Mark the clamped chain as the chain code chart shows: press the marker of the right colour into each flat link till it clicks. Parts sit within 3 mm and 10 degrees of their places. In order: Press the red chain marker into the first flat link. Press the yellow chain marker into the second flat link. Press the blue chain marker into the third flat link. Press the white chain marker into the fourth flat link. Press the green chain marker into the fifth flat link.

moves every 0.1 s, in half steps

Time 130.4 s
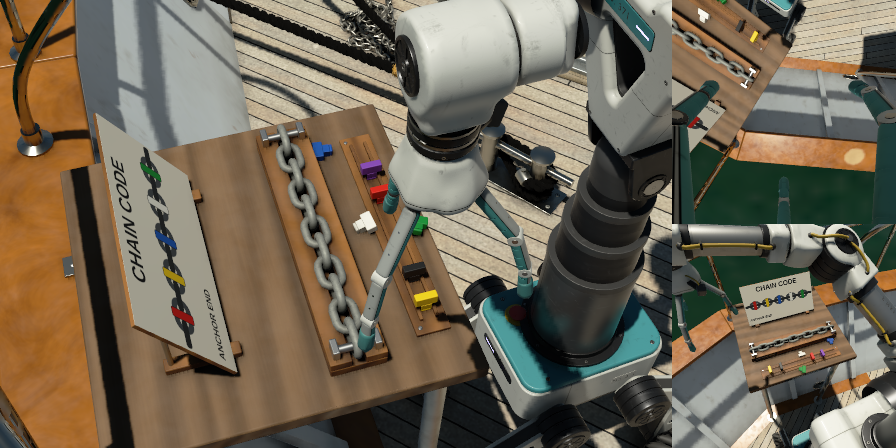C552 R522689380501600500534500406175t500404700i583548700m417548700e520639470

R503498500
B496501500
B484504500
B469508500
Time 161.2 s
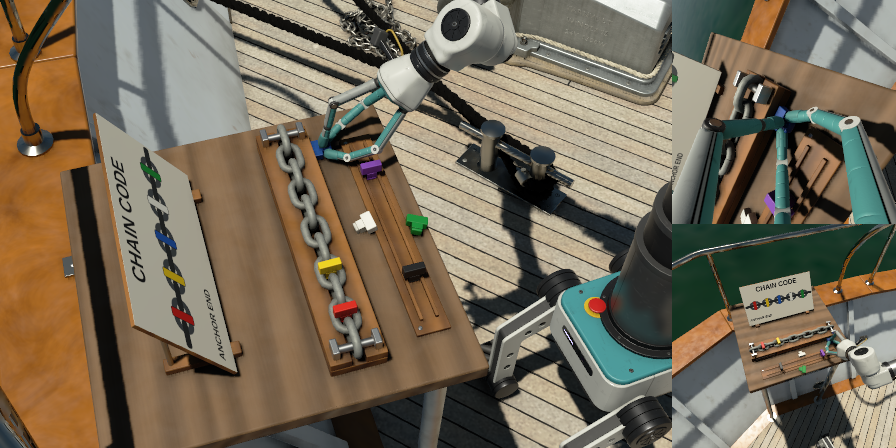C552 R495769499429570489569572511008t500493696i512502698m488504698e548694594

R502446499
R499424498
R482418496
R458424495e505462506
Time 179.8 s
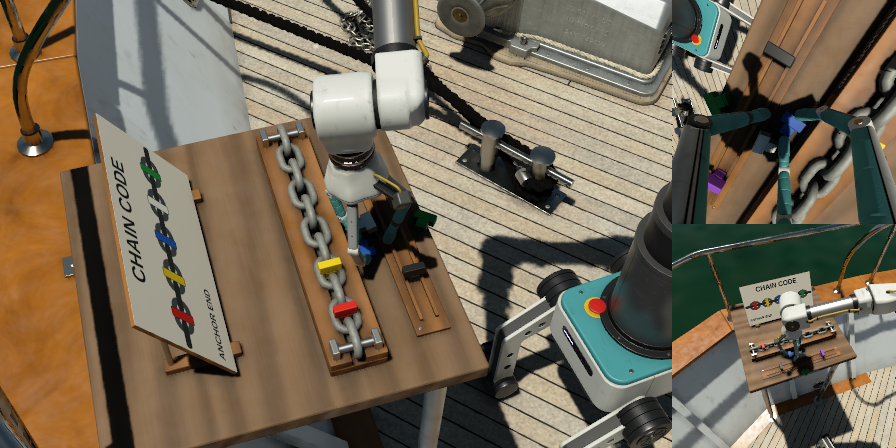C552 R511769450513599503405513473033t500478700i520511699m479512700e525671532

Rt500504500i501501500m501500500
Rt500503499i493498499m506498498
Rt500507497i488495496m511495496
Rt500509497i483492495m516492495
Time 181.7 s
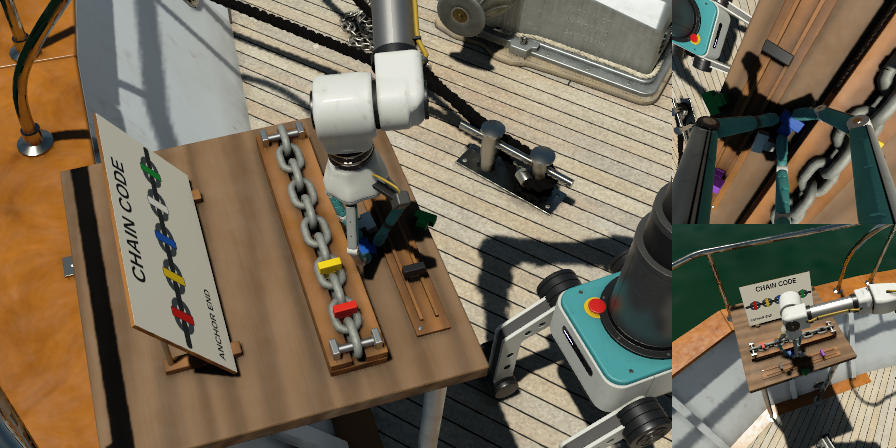C552 R510768450512599503405513473025t500486698i519508699m481508699e525671533

R486420501500492503500
R460408504501480502500
R428412508500466500500
R396440510500448500500e501494472
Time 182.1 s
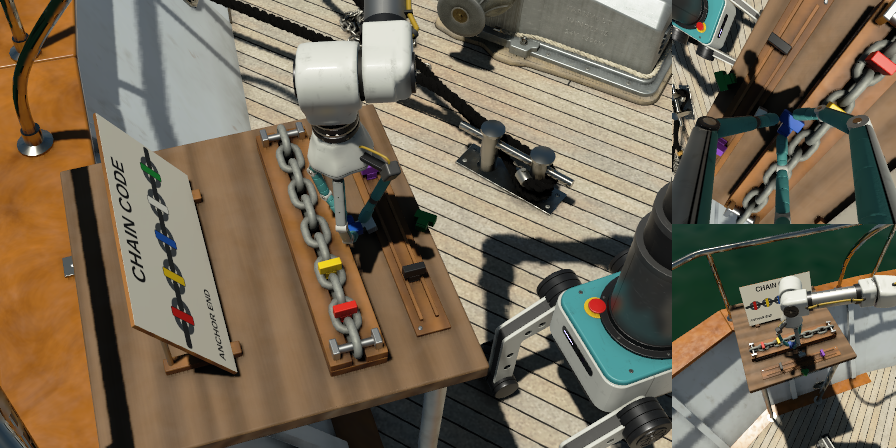C552 R503756451511599504408512462025t500486698i519508699m481508699e526667533

R370470513501436502500
R359508514501430502500
R357540515503430500500
R371566514503436500500
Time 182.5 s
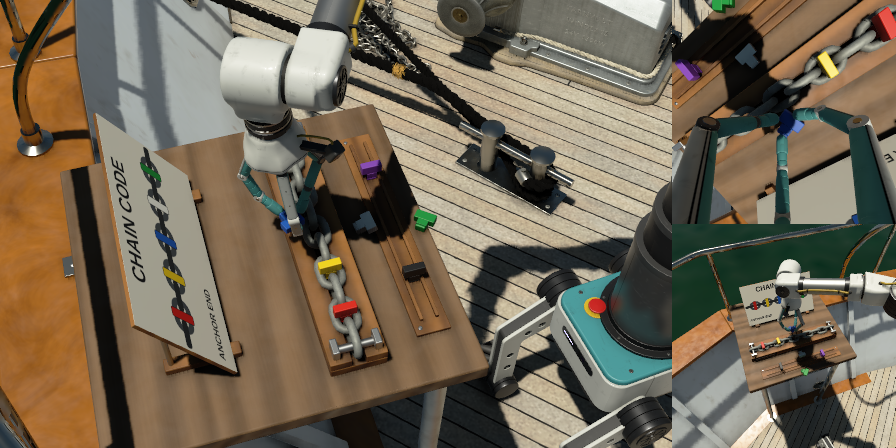C552 R481757454509599508428512432025t500486698i519508699m481508699e525670525

R393578513503446500500
R429572510501462502500m517496495e502554440
R459556506t500503499i487497497m513497497e503540462
R482534504500488503500t500501500i496499499m504499499
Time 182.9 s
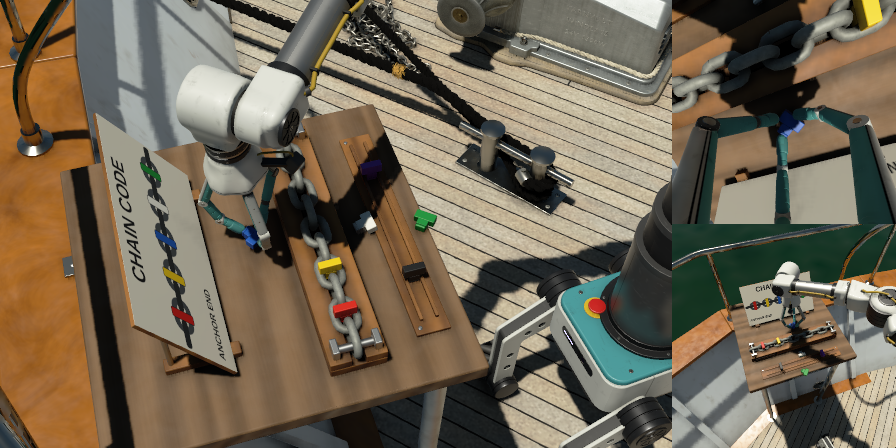C552 R469768455508599510443513419025t500486698i520509699m480508699e525680516

R494518499t500499500i501500500m499500500
R499508498500498503500t500499500i501500500
R502502499t500498500i501501500m499501500
Rt500497500i501501500m498501500
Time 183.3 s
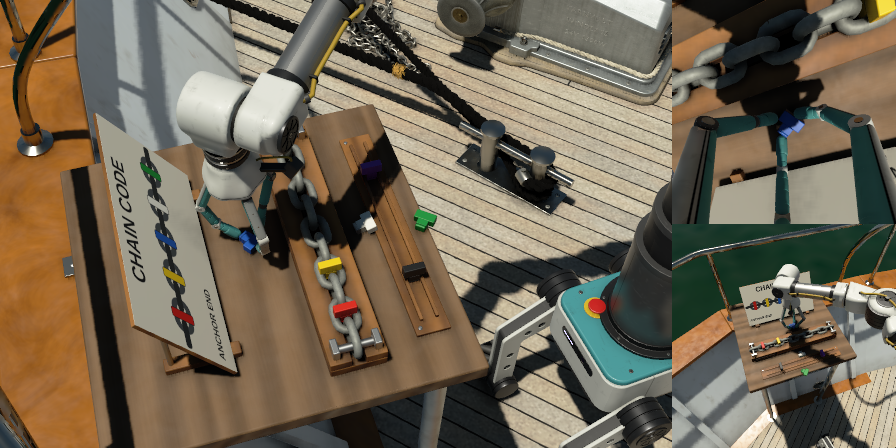C552 R468770455507599510444512418029t500484698i522509699m478509699e525681515

Rt500492501i504504500m495504500
Rt500490501i505505500m495505500
Rt500491501i503504500m498504500
hold
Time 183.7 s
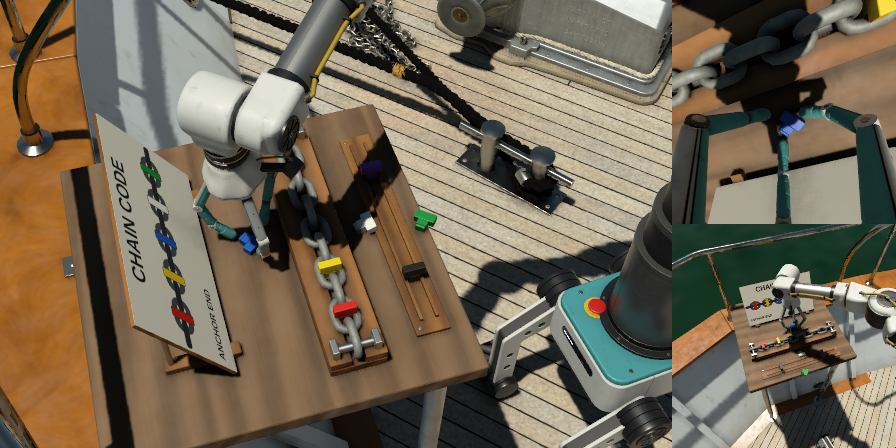C552 R468770455507599510444512418045t500473699i526514699m474514699e525681515

Rt500497501
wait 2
R504496499501508502500
R504496499500518503500
R505494496499538506500
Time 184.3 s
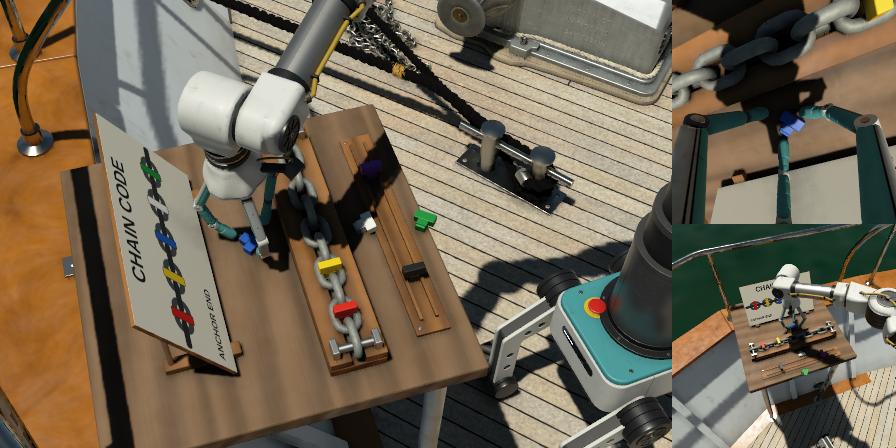C552 R468770455506599510442512420046t500470700i526514699m474514699e525681515

R506492495499556508500
R509492493499572508500e499492508
R509490493499584511500e497490510
R509490493497590510500e499486511
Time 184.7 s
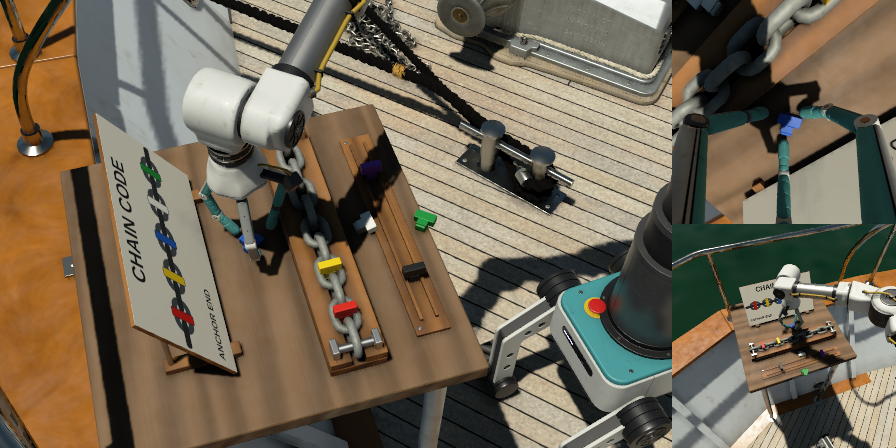C552 R469769454505600508418509444046t500470700i526514699m474514699e525680517

R508490494497592510500e500488513
R509492493496592508500e500488513
R511492491496592508500
R511492491496594508500
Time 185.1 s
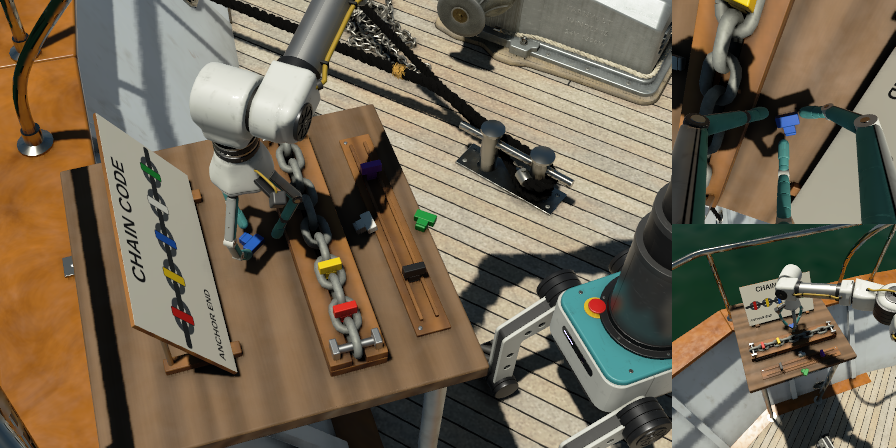C552 R470768453503600504401504490046t500470700i526514699m474514699e525677520

R509490493496594508500
R509490493495590507500e500486510
R509492493494584505500
R508500494495570504500
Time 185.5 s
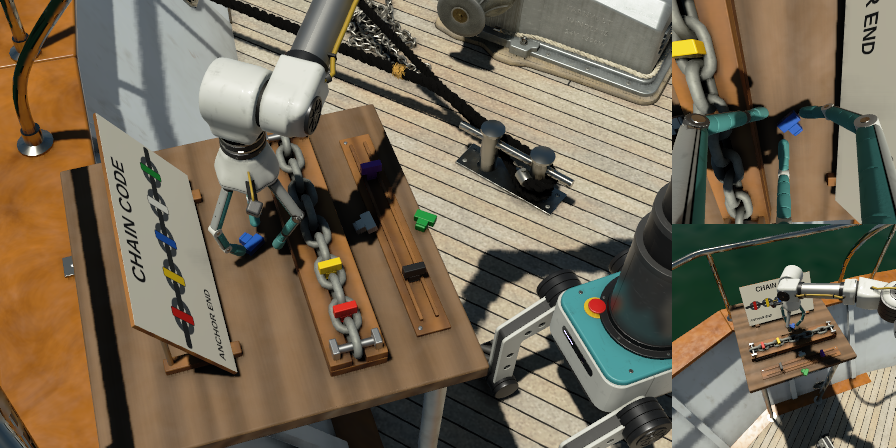C552 R471767452501600501408501538046t500470700i526514699m474514699e525674523

R506510495497554502500
R505520496498534501500
R503524498t500503500i497499500m502499500
R504518499t500509500i493496500m507496500
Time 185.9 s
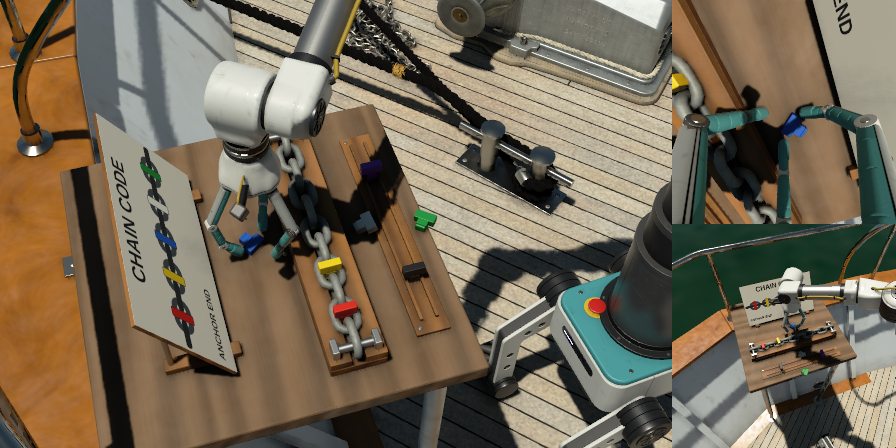C552 R471770451500600500419500559045t500471700i525514699m475514699e525675523

Rt500512500i490494500m510494500
R503502500t500503499i497498499m503499499
Rt500508497i487494496m513494496
Rt500516493i475488490m525487490
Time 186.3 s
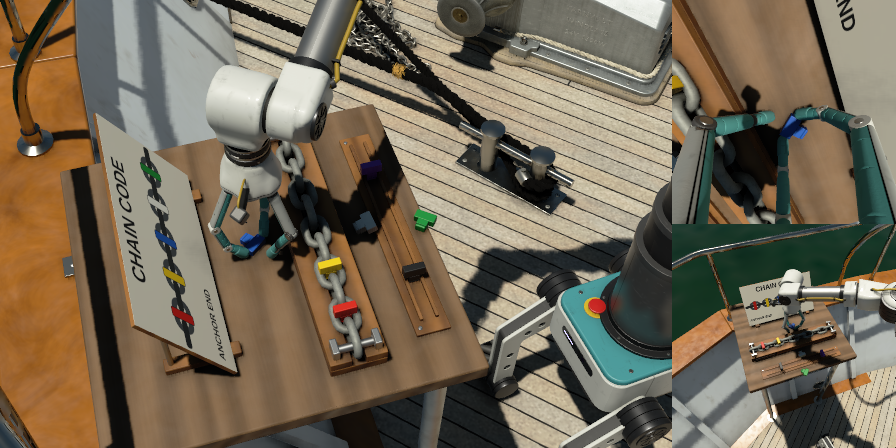C552 R471771451500600500420500560030t500481698i520510699m479510699e525676523

Rt500523491i466483485m533482485
Ri467486486m533486486
Rt500510496
hold
hold
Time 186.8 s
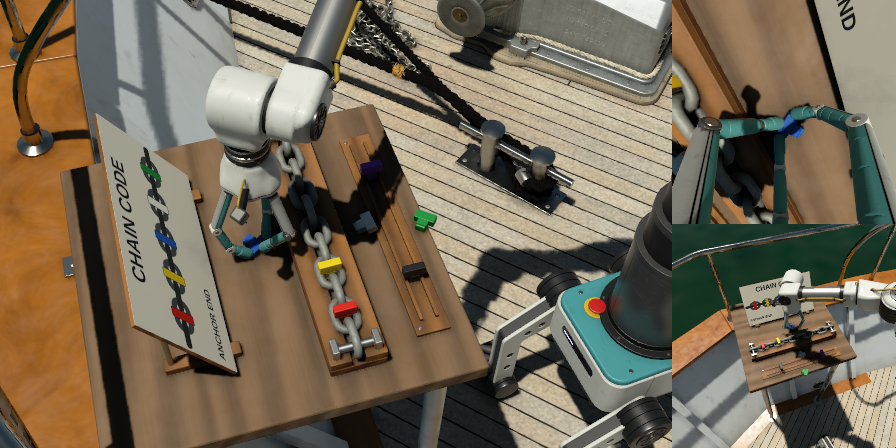C552 R471771451500600500420500560018t500493694i519505698m481504698e525676523

Rm533489486
hold
Ri467489486
hold
Rt500509497
Rm533490486
R504496499
R507486499494504499500
R511472501486508495500i466489486
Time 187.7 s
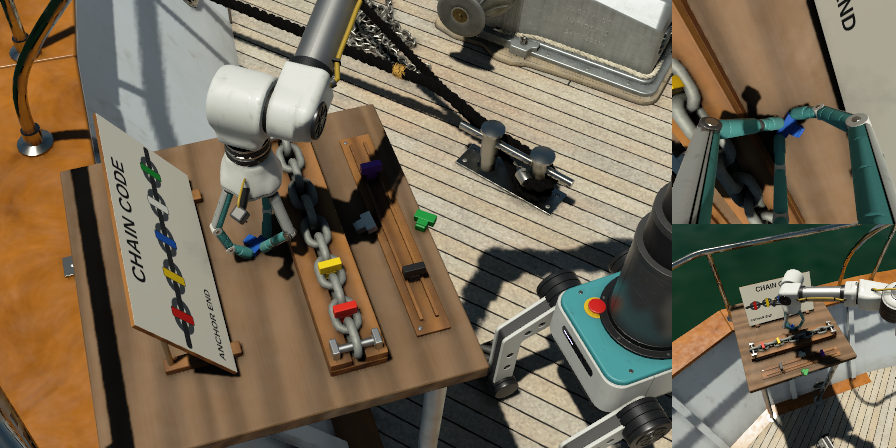C552 R471771451500600498420501560018t500493694i519505698m481504698e525676524

R519448505473518491500m534490486
R530426509459526484500
R540420512447536478500e508488631
R547428514438540470500
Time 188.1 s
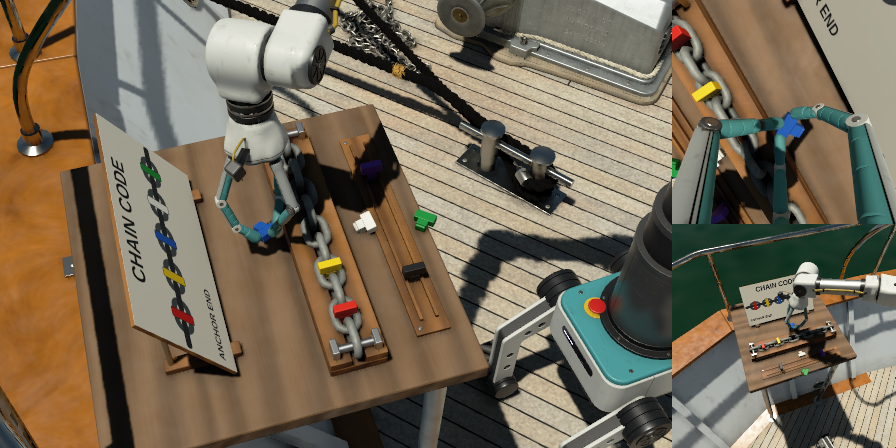C552 R476760451507597476431521569018t500493694i519505698m481504698e525673538

R551452513434542465500i466490486
R551474513434540458500
R551490510436538454500
R551498510436536451500m534491486
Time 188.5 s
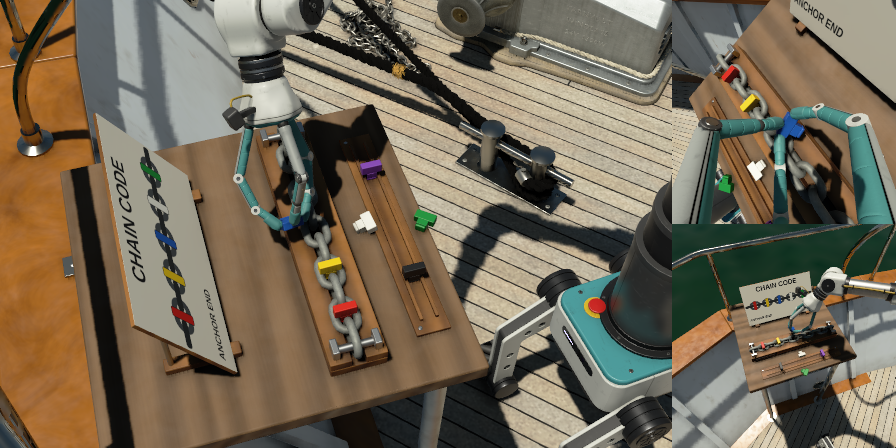C552 R485755450517580442455559567018t500493694i519505698m481504698e529679560

R549500507442532452500e536578594
R545502508446528454500e532574574
R535500506458520462500t500508497i465490486
R524500504471514472500
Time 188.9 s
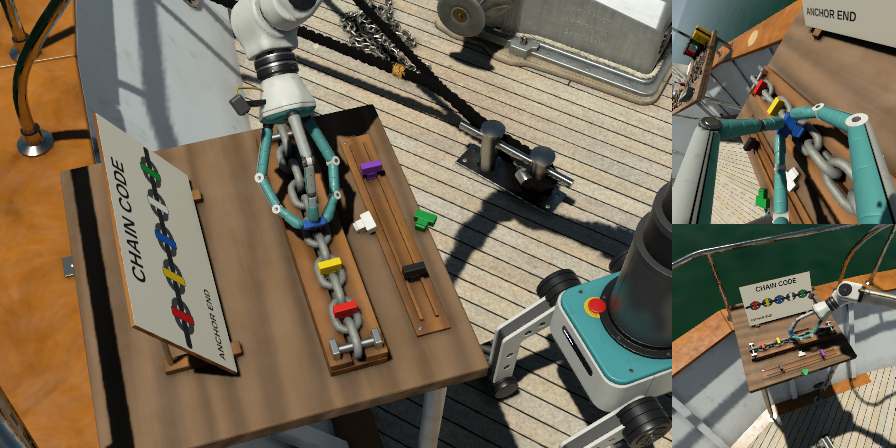C552 R491754450523555420481583552018t500494694i519505698m481505698e534690574

R514498502483508485500
Rm535491486
R506498498
R504498499499500498500
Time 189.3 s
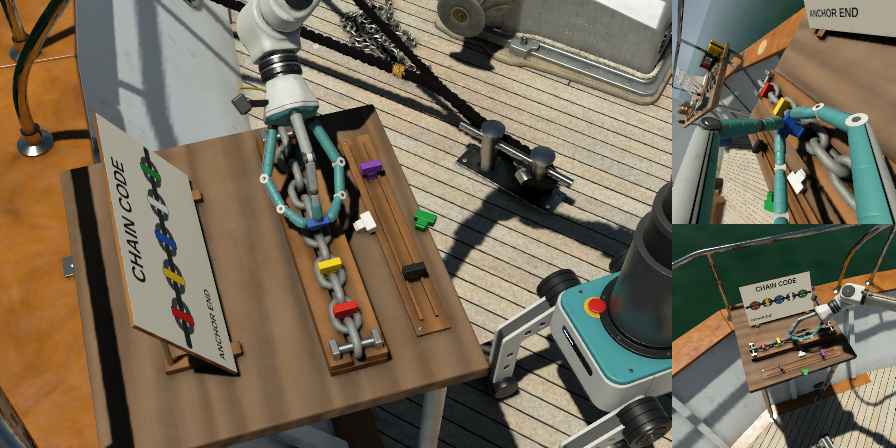C552 R492754450523550417486587548018t500494694i519505698m481505698e536693576

hold
Ri465491485
hold
R503502500
R503508500502502499500i464491485
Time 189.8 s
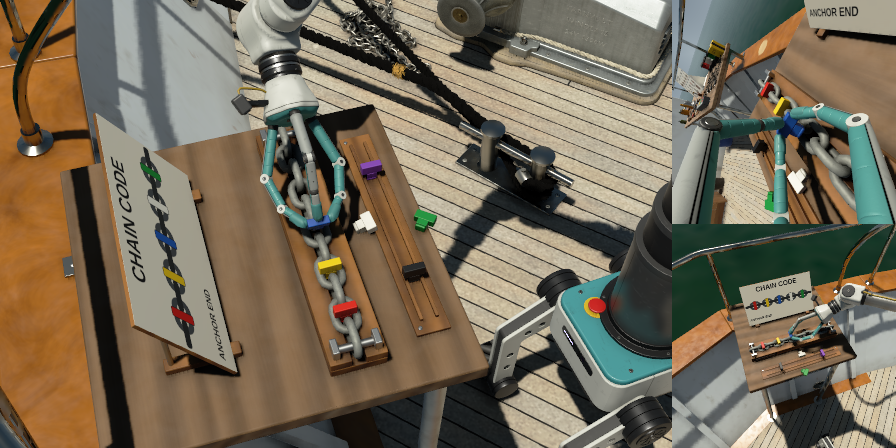C552 R492754450524550417486587548018t500494694i519505698m481505698e536694576

R502514503
R501520504
R499520506
R501518507
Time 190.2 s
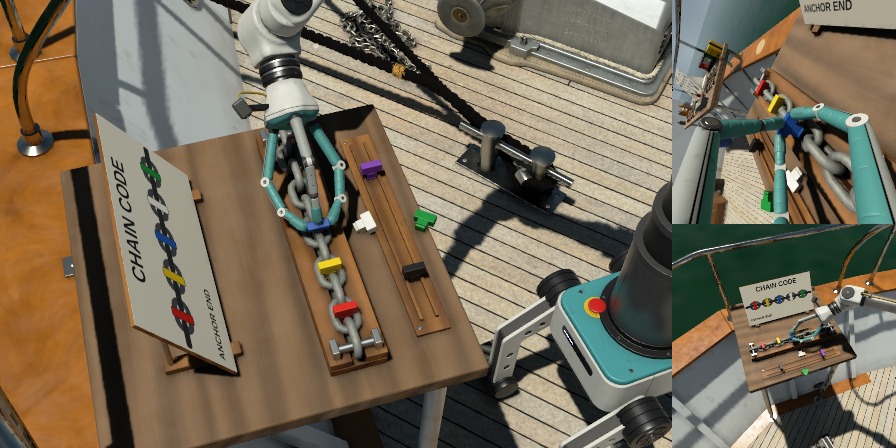C552 R492757451523550417487587549018t500494694i519505698m481505698e536695576

R500512510m535492486
R498508514
R498506517
R496506518t500507498i464492485
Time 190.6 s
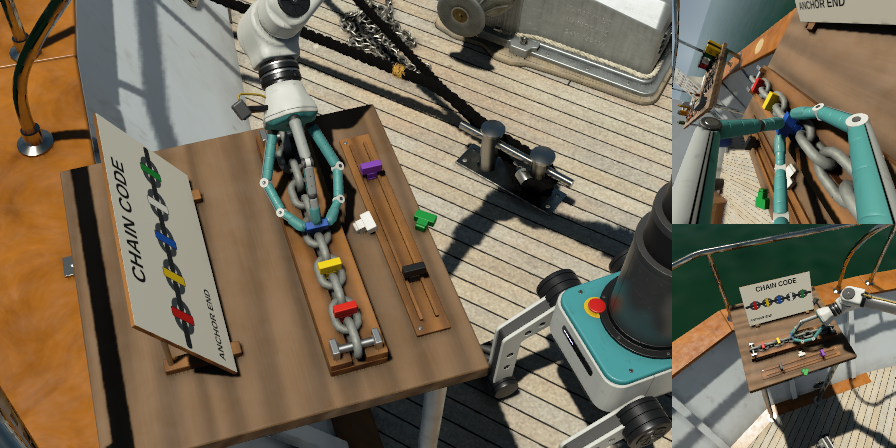C552 R492759453523550417487587548018t500494694i519505698m481505698e536696577

R498512517m536491486
R498520514i463492485
R498528514i464493486
R499532508i463492485m536493485
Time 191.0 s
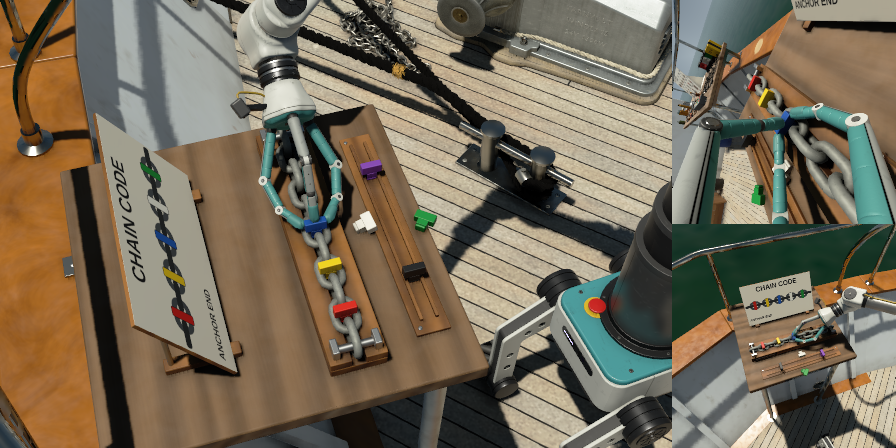C552 R491760455523549416487587548017t500493694i519504698m481503698e537697577

R500538510502500499500t500506498
R500542510
R502538506t500515494i469492488m531492488
hold
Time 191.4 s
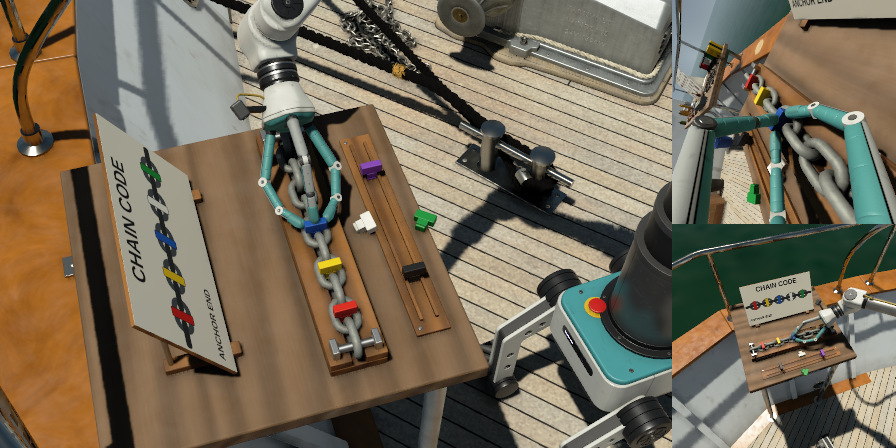C552 R491762456523548415487588547022t500485696i518498697m481497696e537699577

hold
hold
hold
R505514496t500511497i485497495m515497495
R507502492t500501500i500501500m500501500
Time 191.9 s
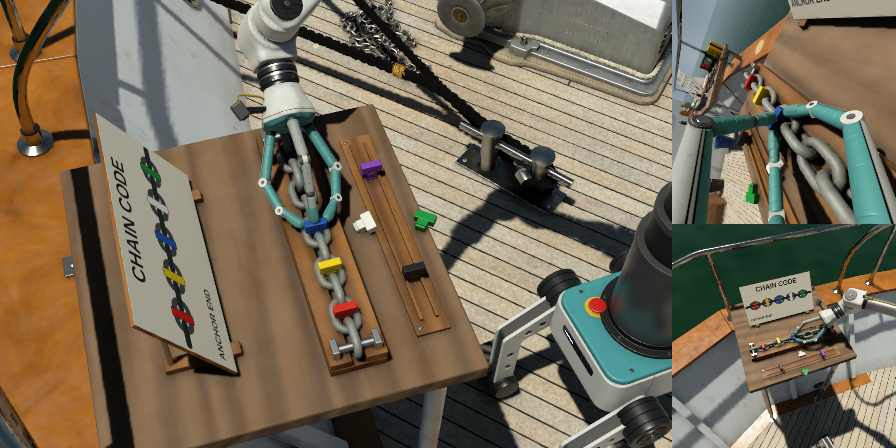C552 R491763456523548415488588546024t500482696i518495696m481495696e537700577

R507490487t500499500i501501500m499501500
R509478483i502502501m498502501
R511472481t500499500e496480498
R510470484t500498500i503501500m497501500
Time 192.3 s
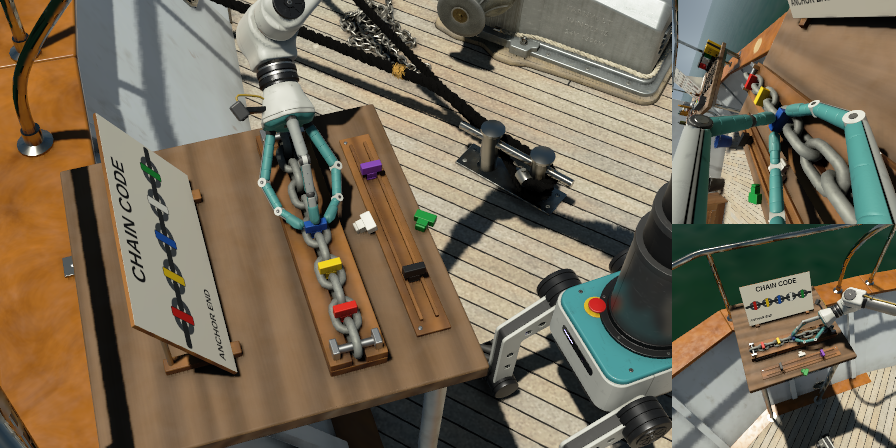C552 R491761455523550416488587548028t500481696i521498697m478498697e537698577

R507470489t500494502i505509501m495509501
R505472496i507511502m496513502
R504480499t500495502i503513502m498512502
Rt500497501i500508501m500507501
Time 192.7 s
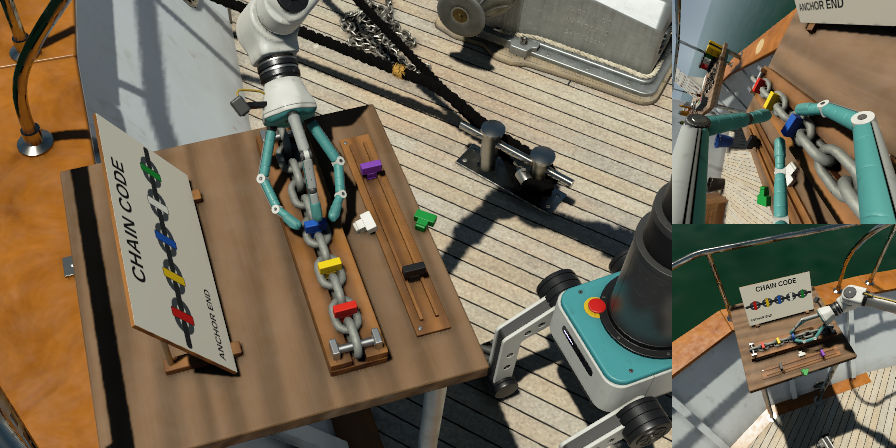C552 R491757454523550417488587548041t500475698i527509699m475510699e536695577

Ri498504500
R502496499t500499501m500502501
Rt500499501
Ri500501500m500501500
R503496498501500502500
R506488498502496506500
